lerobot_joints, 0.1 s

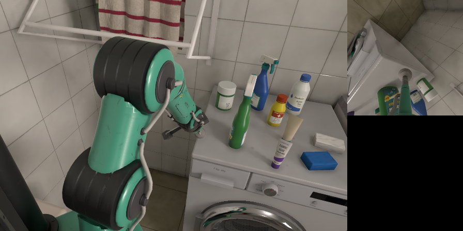R joints -36 15 6 119 12 -1 28, 500 322 891, 54 39 -75, -6 90 43, 40. Torso joints 581. Camera 59 -194 1450, 43 69 -58, 86 -50 4
{"j1.pos": -36.1, "j2.pos": 14.5, "j3.pos": 5.8, "j4.pos": 118.6, "j5.pos": 12.4, "j6.pos": -0.7, "j7.pos": 27.9, "grip.pos": 100, "t1.pos": 581.0}

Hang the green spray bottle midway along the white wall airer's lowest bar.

{"j1.pos": -37.7, "j2.pos": 20.0, "j3.pos": 2.3, "j4.pos": 119.5, "j5.pos": 26.2, "j6.pos": -9.9, "j7.pos": 8.5, "grip.pos": 100, "t1.pos": 581.0}
